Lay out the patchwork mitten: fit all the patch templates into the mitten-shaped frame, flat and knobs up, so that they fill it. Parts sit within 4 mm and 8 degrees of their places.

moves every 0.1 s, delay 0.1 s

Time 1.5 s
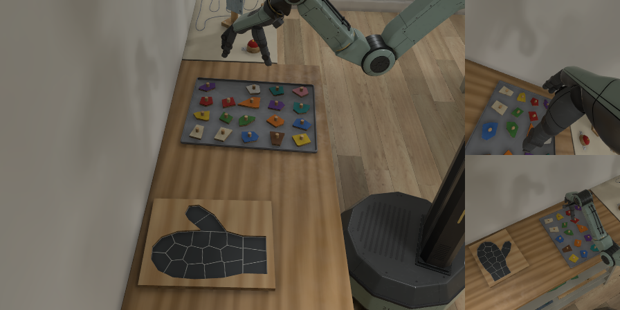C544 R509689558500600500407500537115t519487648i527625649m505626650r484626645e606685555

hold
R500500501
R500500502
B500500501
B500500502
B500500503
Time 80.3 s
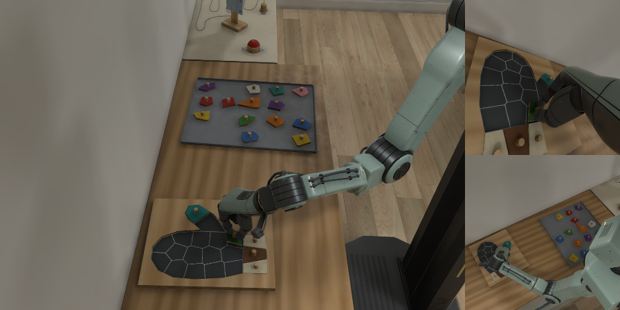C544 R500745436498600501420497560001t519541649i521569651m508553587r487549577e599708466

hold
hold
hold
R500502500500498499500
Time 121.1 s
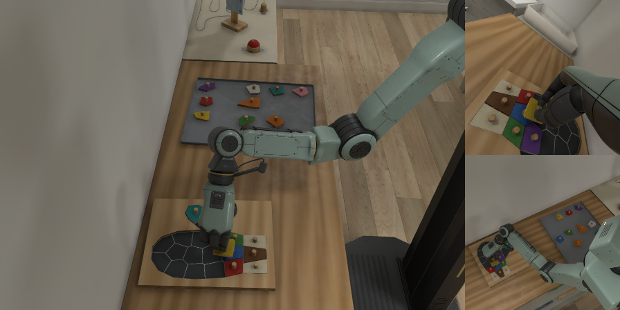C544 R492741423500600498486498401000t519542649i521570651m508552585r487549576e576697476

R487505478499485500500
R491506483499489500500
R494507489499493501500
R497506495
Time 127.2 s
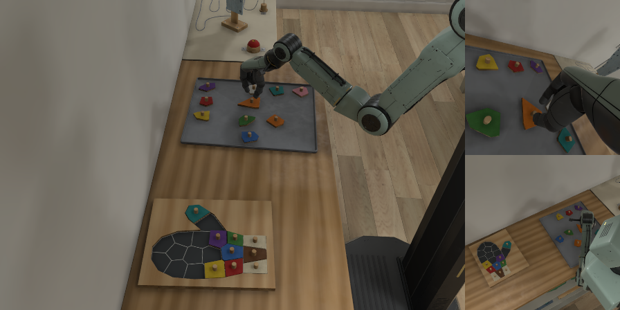C544 R516742587498600501435498576011t519535648i521578650m508553589r487549579e605709514

R500501500
hold
hold
R501506500t500501500
R502512499t500504500i500496500
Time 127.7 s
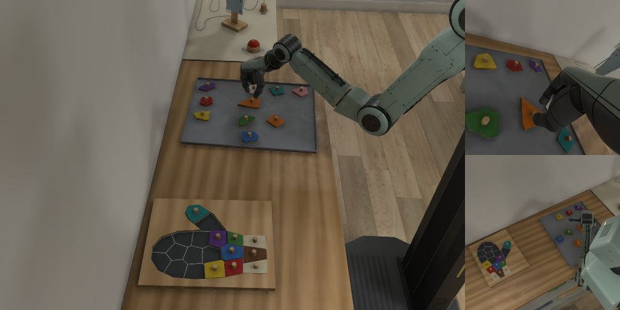C544 R516743587499600502435497576011t519535648i521578650m508553589r487549579e605709514

R501514499t500508500i500493500
R501512499t500501500i500497500
R501509499t500501500m500500498r500500499
R500507500i500500501m500500501r500500501
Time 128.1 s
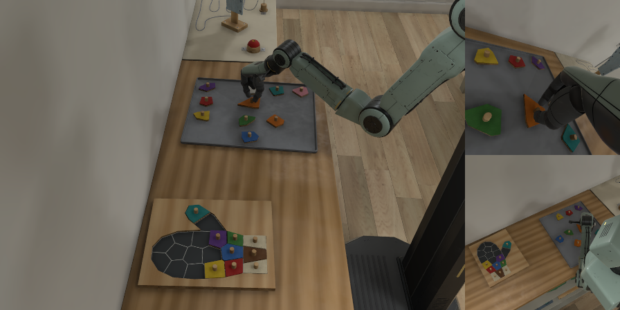C544 R517748587499600502435497576003t519540648i521573650m508553589r487549579e606710513

Rt500503500i500497500m500500501
Rt500504500i500496500m500500501
Rt500504500i500496500
Rt500501500i500499500
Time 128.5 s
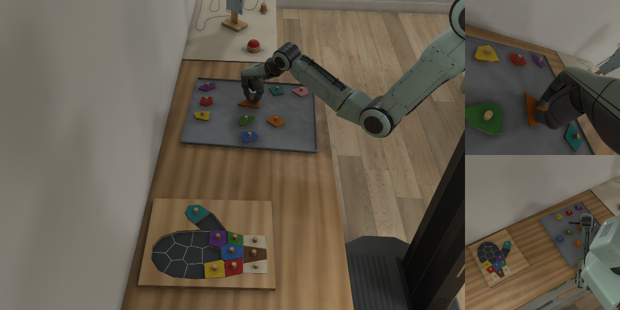C544 R517750587499600502435497576002t519540649i521571650m508553590r487549580e606710513

Rt500501499i500498499m500500498r500500498
R500501500t500503499i500497499m500500497r500500497
Rm500500497r500500497
Rm500500498r500500498
R500498500m500500498
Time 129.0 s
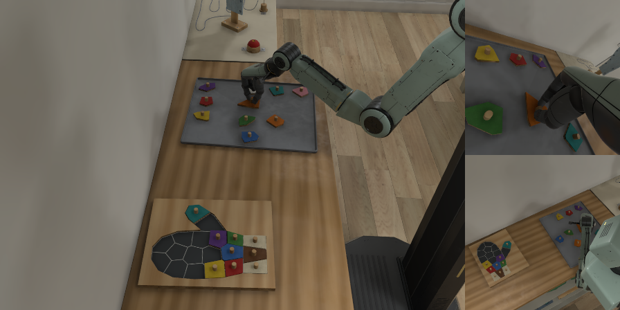C544 R517750587499600502435497576000t519542648i521570650m508553587r487549577e606710513

R500494500r500500499
R499488498500499501500
R499483495500497501500
R498483485500493500500
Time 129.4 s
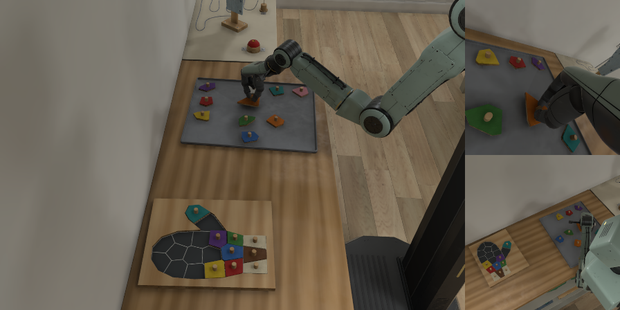C544 R516746586498600502434497575000t519542648i521570650m508553585r487549576e606710513

R494485472500486500500
R490490458500479500500
R488495448500473500500
R487499442499470499500
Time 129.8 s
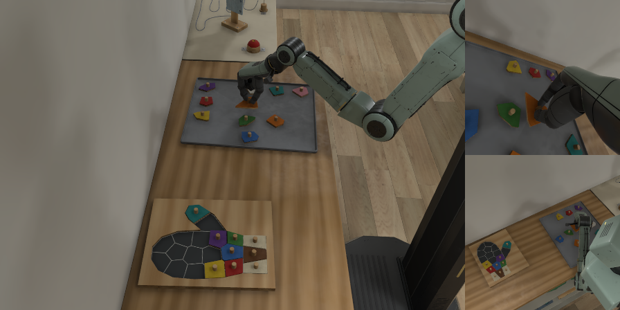C544 R513741572497600502418496557000t519542648i521570650m508553585r487549576e608711510

R486500440499469500500
R486500440499469500500
R486500439499469500500
R486500439499469500500
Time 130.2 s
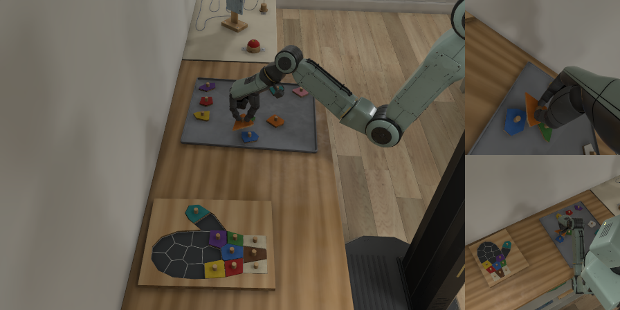C544 R507741545497600502401497513000t519542648i521570650m508553585r487549576e609713505

R486500440498469500500
R486500440498469500500
R486500439499469500500
R486500439499469500500
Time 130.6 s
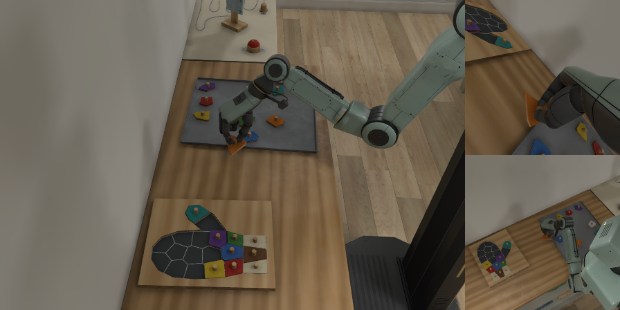C544 R500741519497600500406497466000t519542648i521570650m508553585r487549576e605712503

R486499439499469500500
R486499439499469500500
R486500440498469500500
R486500440498469500500
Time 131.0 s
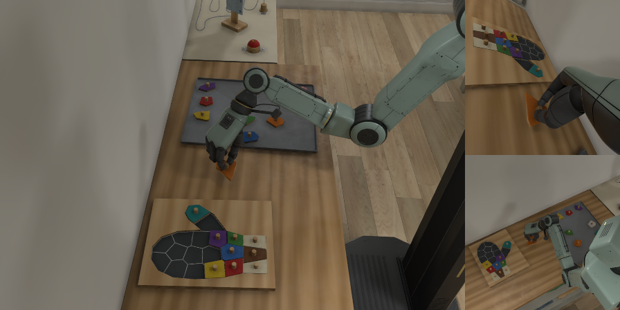C544 R494741492498600499432498427000t519542648i521570650m508553585r487549576e594708500

R485499439499469500500
R486499441499470500500
R487500444499472500500
R489502452499476500500
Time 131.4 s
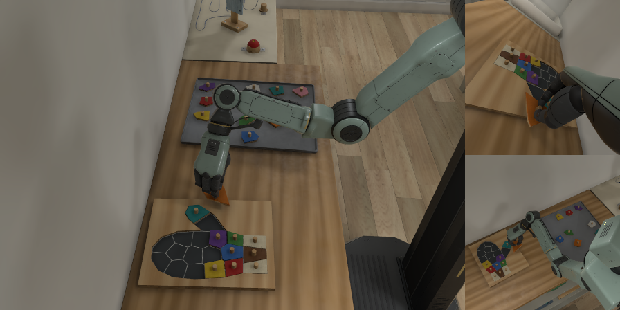C544 R487741466499600498472497404000t519542648i521570650m508553585r487549576e578699494

R491505461499481500500
R494507473500487500500
R497507485500492501500
R498506493
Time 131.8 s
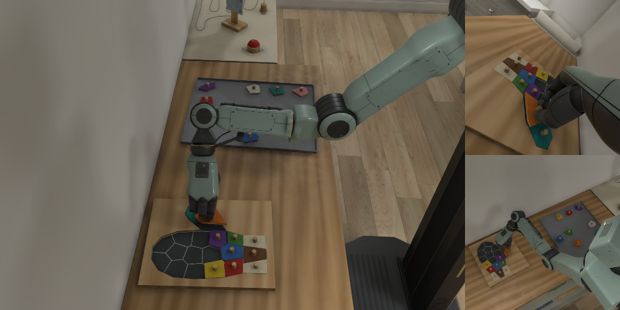C544 R483743451500600498498498400000t519542648i521570650m508553585r487549576e565689487

R499505498499499500500
R500503500
hold
hold
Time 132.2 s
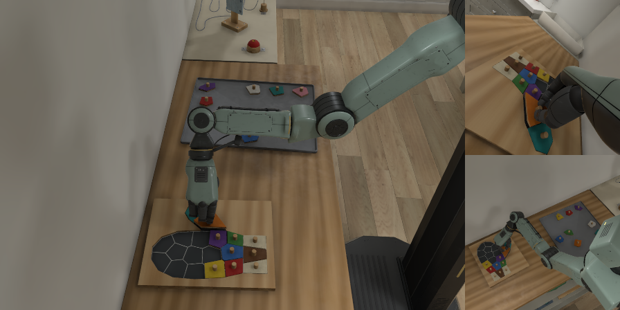C544 R483745450500600497500497400000t519542648i521570650m508553585r487549576e564688486

hold
R500501501497500501500
R500501502493500502500
R501501503492500503500
R500501502493500503500t501502500
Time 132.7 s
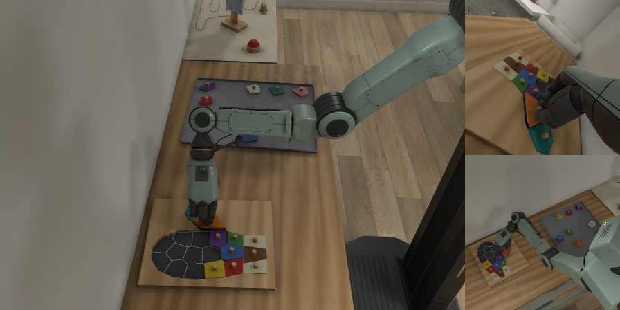C544 R483746450498600492500492400000t519542648i521570650m508553585r487549576e565689488

R500503501
R501505500
R501504500501500499500
R500502501502500499500
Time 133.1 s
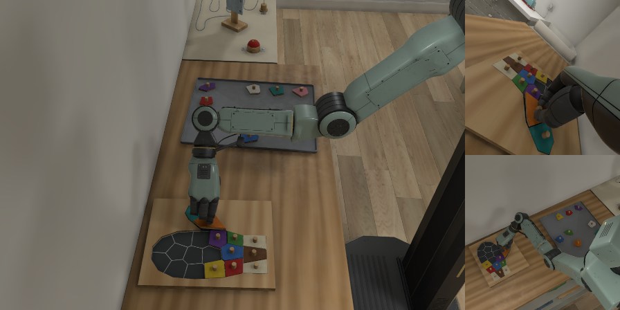C544 R483746450496599486501486401001t520542649i521570650m508553585r487549576e566690489

R499502500504500498500
R500503499507500497500
R499503497507500498500
R498502497505500499500
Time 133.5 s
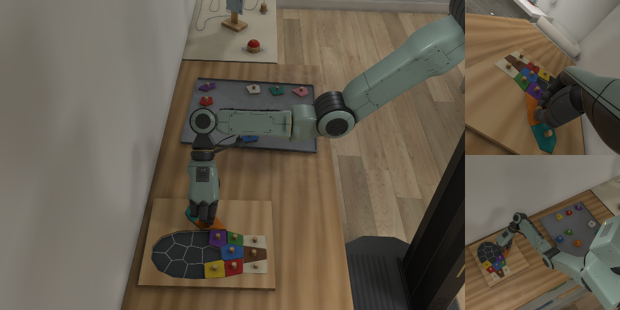C544 R483748450498600490500490400001t520542649i521570650m508553585r487549576e564688488

R499501499503500499500t500501500i500499500
R500501500t500499500i500501500
hold
Rt500498500i500501500
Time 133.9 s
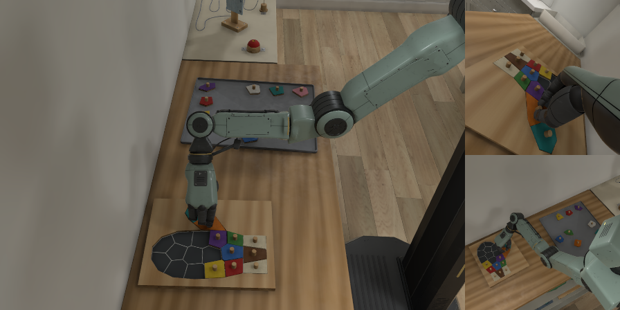C544 R483749450501600497500497400001t520541649i521570651m508553585r487549576e563687486

Rt500498500i500501500
Rt500496500i499503500
Rt500496500
Rt500496500i500502500
R500499500t500497500i500501500
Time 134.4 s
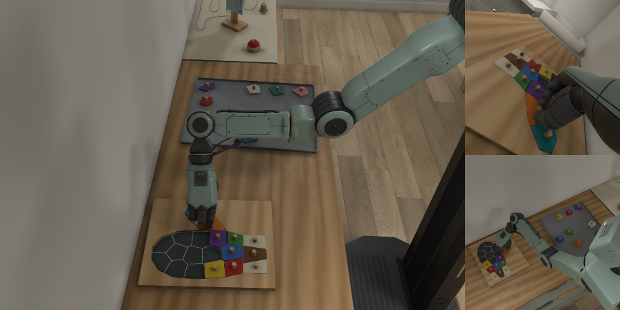C544 R483749450501600497500497400006t520538648i521573650m508553585r487549576e563687486

R500496500t500494500i499505500m500500501r500500501
R501492501t500497500m500500502r500500502
R502488503500502500500t500499500m500500503r500500503
R504485508500505500500i500501500
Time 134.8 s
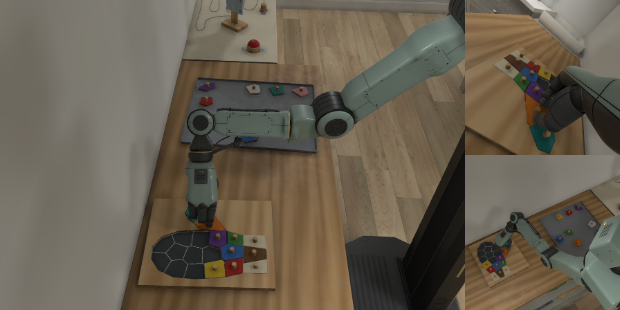C544 R483747450500600497500497400013t519533648i520577650m508553587r487549577e563687486

R509486517500510500500m500500502
R513490526500515500500
R517494533499519499500
R520498539499522499500
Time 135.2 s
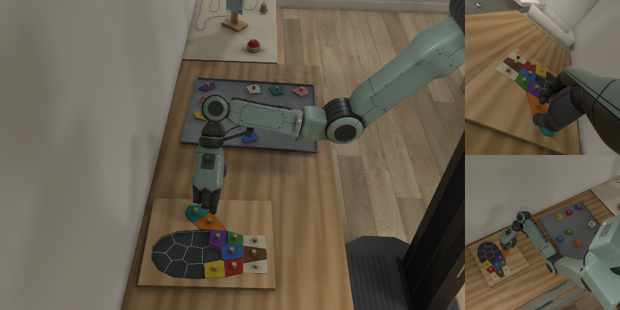C544 R488741459499600497482497402012t519534648i521578650m508553589r487549579e572695490

R522500543500525500500
R525501549501528500500
R528501555501531499500r500499501
R529501557500533499500
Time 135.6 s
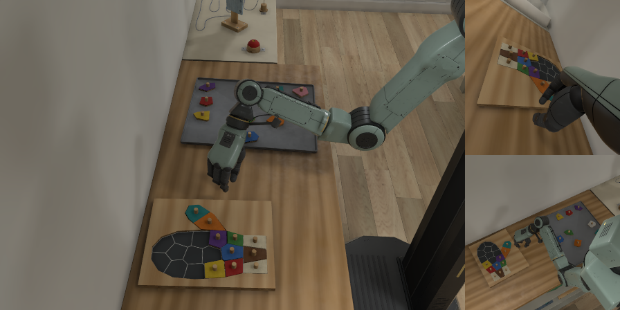C544 R498741479498600497444497417012t519534648i521578650m508553589r487549579e591707496

R529501558500534499500
R529501557501533499500
R529501557501533500500
R529501558501534500500
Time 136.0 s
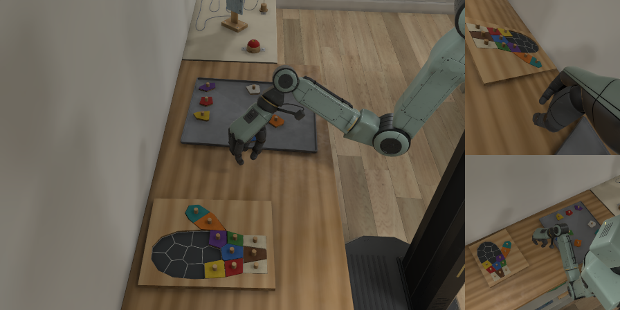C544 R512741504498600497411497455012t519534648i521578650m508553589r487548580e612714497

R529501558501534499500
R528501558501533499500
R528501558501533499500
R529501558501534499500
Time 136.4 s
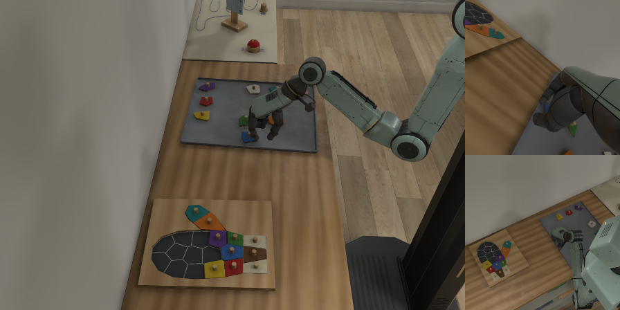C544 R523741526497600498400497498012t519534648i521578650m508553589r487548580e625717495

R529501558502534499500
R529501558502534499500
R528501558501533499500
R528501558501533499500
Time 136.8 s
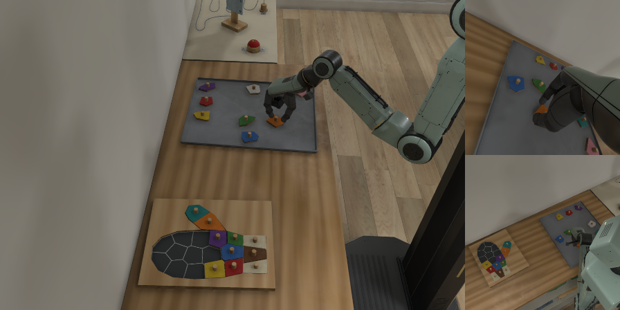C544 R538741554497600500415498553012t519534649i521578650m508553589r487548580e631717493

R529500558502534499500
R529500558502534498500
R528501558501533498500
R526501555501532499500
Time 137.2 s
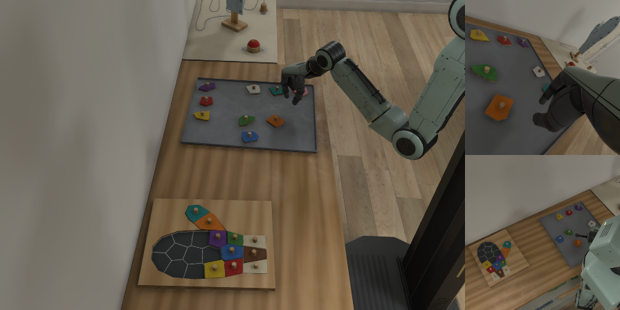C544 R550741576498600501447498585012t519534648i521578650m508553589r487548580e628717497

R525501551502530499500
R521502543502525499500
R516503533501519499500
R510503521501512499500
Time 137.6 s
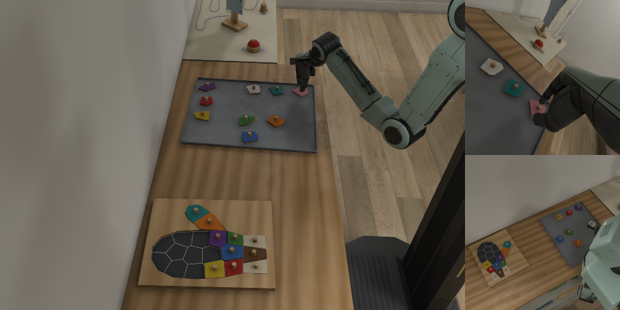C544 R562742600499600502491498600012t519534648i521578650m508553589r487548580e622715506

R505504511501507499500
R502503505
R501502502
hold
